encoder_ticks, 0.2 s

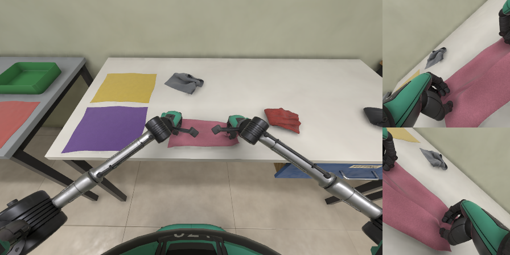R joints 22 40 -44 107 9 -64 53, 490 -164 816, 8 0 -100, 100 -2 8, 14, tips 15 34 124, 21 62 125, 4 63 125, -12 58 122, -27 60 109. L joints 26 26 -48 99 1 -59 46, 516 60 816, 18 -3 -98, -97 15 -18, 20, tips 15 -32 122, 21 -67 125, 4 -67 125, -13 -65 121, -28 -68 110. Torso joints 311. Base. Head 0 49. Camera 102 0 1360, 61 0 -79, 0 -100 0
2298,2505,1545,3270,2153,1325,2650,14,15,34,124,21,62,125,4,63,125,-12,58,122,-27,60,109,2339,2339,1498,3174,2061,1380,2576,20,15,-32,122,21,-67,125,4,-67,125,-13,-65,121,-28,-68,110,311,0,0,2048,2049,2602

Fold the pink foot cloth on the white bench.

2298,2503,1544,3265,2152,1328,2650,15,15,32,124,21,62,125,4,63,125,-12,59,122,-27,59,109,2337,2337,1496,3167,2058,1385,2578,36,15,-17,124,21,-68,125,4,-70,125,-13,-70,122,-28,-71,110,311,0,0,2048,2049,2602
